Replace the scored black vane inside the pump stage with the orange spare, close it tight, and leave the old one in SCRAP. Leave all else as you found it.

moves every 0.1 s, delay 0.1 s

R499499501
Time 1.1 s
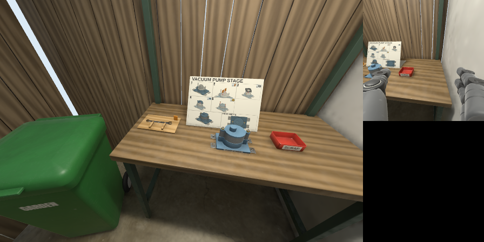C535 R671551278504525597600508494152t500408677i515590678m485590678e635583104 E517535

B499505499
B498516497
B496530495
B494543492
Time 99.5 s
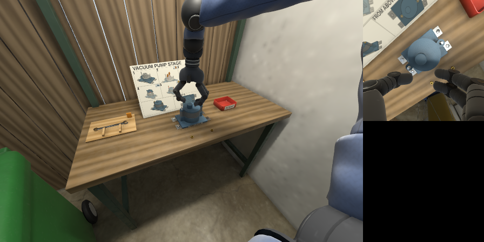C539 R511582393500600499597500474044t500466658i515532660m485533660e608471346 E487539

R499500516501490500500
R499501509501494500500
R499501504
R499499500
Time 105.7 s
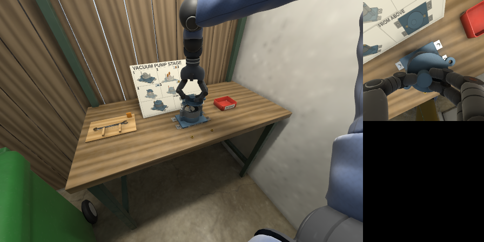C539 R518582398505600503599495484021t500477658i515521661m485521660e608469344 E487539

R543497498e535506485
R544497498e535507484
R543498497e534508483
R543497497e534508482
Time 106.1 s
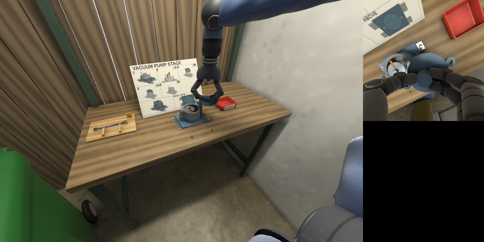C539 R538582398504600503599496484021t500477658i515521661m485521660e624472336 E487539

R543497497501500499500e533510482
R543498497e532511482
R541503497e530514485
R536510498e526516489
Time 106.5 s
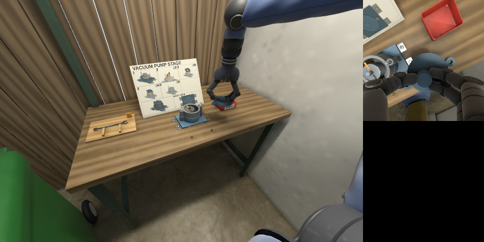C539 R557583397504600503599497484021t500477658i515521661m485521660e639477328 E487539

R522524499e517518498
R508536499e508519508
R501540499e504519513
R499538498e503519513
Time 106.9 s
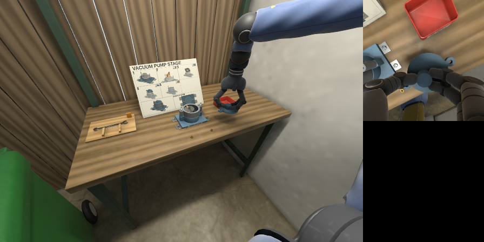C539 R563599397505600503599496484021t500477658i515521661m485521660e643485330 E487539

R499530498e502516510
R499521498e503513507
R499512498t500510496i500488492e504513506
R499508499e506514505
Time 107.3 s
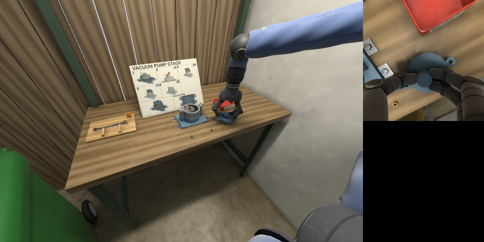C539 R564610397505600503599495484021t500477658i515521661m485521660e644491334 E487539

R499506499e506515504
R499505499e505515505
R499501499e504510503
Re502504501
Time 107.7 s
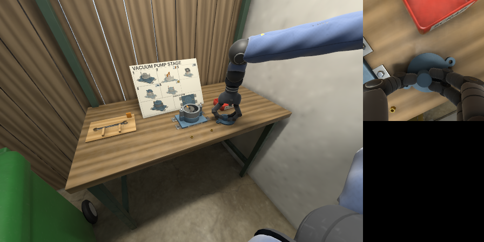C539 R563613397505600503599496484021t500477658i515520661m485520660e646496336 E487539

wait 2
R499500499t500505498i500494496m500494496
Rt500499500i500499500m500499500
Rt500498500i500501500m500501500
Rt500497500i500503500m500503500
Rt500496500i500504500m500504500
Rt500492502i500510500m500509500
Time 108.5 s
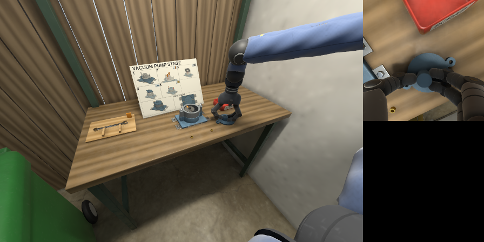C539 R563614397505600503599496484026t500474658i515523661m485522660e645496336 E487539

Rt500492501i500510500m500510500
R500498498
Rt500496501m500504500
Rt500499500
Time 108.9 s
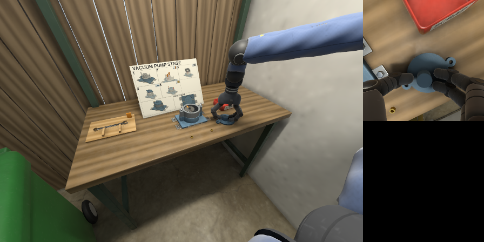C539 R563614397505600503599496484044t500466659i515532661m485532660e646496336 E487539

Ri500500499
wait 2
R499487499t500496505i500510511m500510511
R499473499t500488515i500512516m500512516e502490492
R499460499t500477516i500519514m500519514e501485489
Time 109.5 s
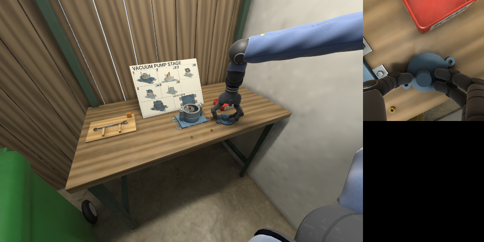C539 R563610397505600503599496484053t500463662i515538666m485538667e646494334 E487539

R498453499t500475511i500522508m500522508e499482488
R494451500500501500500t500482504i500519504m500518503e495480490
R490454500500503500500m500512501e491480494
R483469500499509500500t500495499i500505500
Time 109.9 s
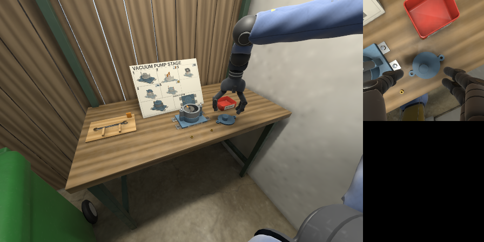C539 R562590397504600504598497483104t500436677i515563678m485562678e644484329 E487539

R477485501499515500500
R473496502499518501500t500498500
R470498501500518501500
R469498500500518501500e480496515
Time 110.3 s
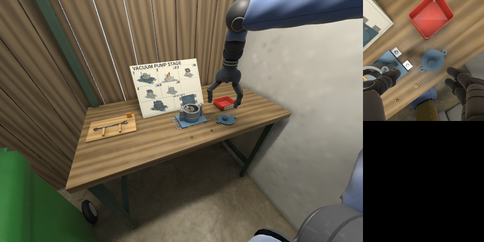C539 R552585398504600502592497461109t500433676i515565678m485565678e635481335 E487539

R469498501500518502500e481497514
R469498501500518502500e482499514
R469499501500517501500
R469498501500517501500
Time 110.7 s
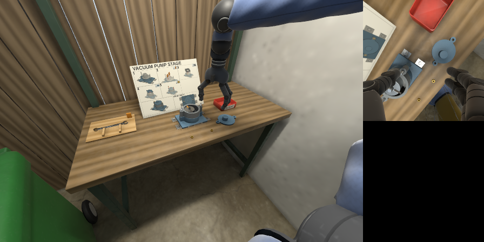C539 R538585399503600501577498437110t500433676i515565678m485565678e626479341 E487539

R469499501499518502500e481501513
R469499500500518502500e478491507
R470498500500517501500e476488506
R471497500500516501500e480495508
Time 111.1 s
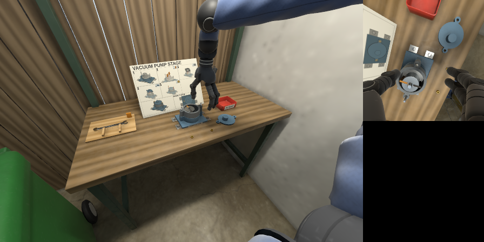C539 R524585399502600500557499418110t500433676i515565678m485565678e615475345 E487539

R474499501500515502500e486502510
R482502501500510502500
R489504500500506501500
hold
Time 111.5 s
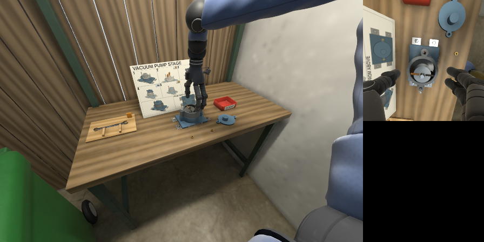C539 R515586400500600500540500408110t500433676i515565678m485565678e609475349 E487539

hold
R499498498
hold
R499501499
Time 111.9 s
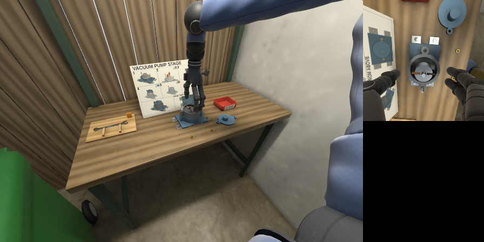C539 R514586400500600500539500408110t500433676i515565678m485565678e609476349 E487539

R499510499
R499518499
R499520499
R499517499
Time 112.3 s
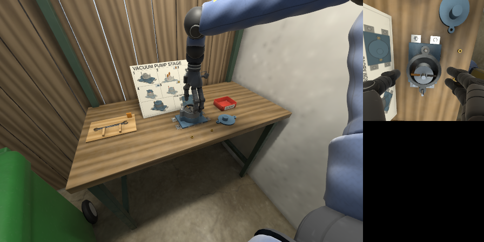C539 R514592400500600500539500408110t500433676i515565678m485565678e609479352 E487539

R499514498
R499511498
R499506499
R499501499
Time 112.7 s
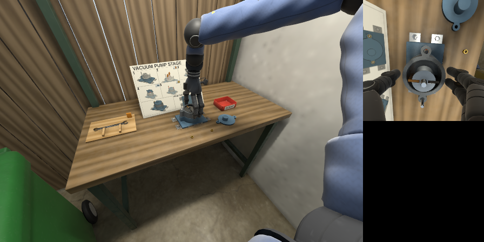C539 R514598400500600500539500408110t500433676i515565678m485565678e609482354 E487539

hold
hold
Rt500506500i500496500m500496500
Ri500495500m500495500
Ri500495500m500495500
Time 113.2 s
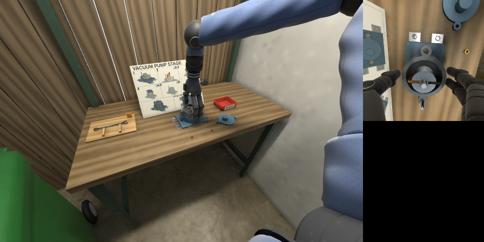C539 R514598400500600500539500408105t500436676i515564678m485563678e609482354 E487539

Rt500502500i500495500m500495500
Ri500495500m500495500
Rt500502500i500495500m500495500
Rt500503500i500495500m500499500
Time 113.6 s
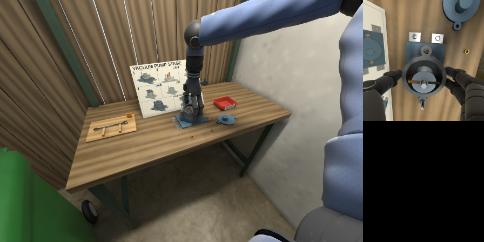C539 R514598400500600500539500408097t500439676i515558678m485558678e609482354 E487539

Rt500504500i500500501m500501500
Rt500504500i500501500m500501500
Rt500499500i500499500m500499500
Rt500507500i500491500m500492500
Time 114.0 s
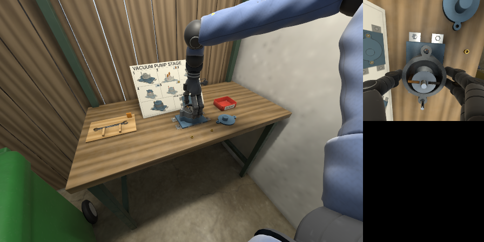C539 R514598400500600500539500408095t500441676i515558678m485558678e609482354 E487539

Rt500516499i500484499m500484499
Rt500524498i500480499m500480499
Rm500482499
Rt500525497i500479498m500480498
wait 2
R499497499
R499496499
R499495499
R500493499e501497497
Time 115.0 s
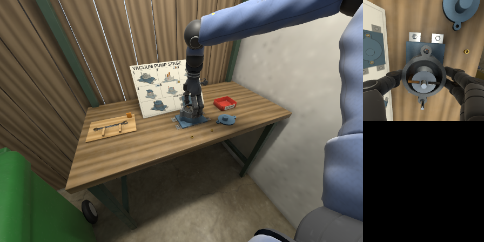C539 R514598400500600500539500408090t500444676i515556678m485556678e609482353 E487539

R500490498
R499488498
R499488499
R499487499
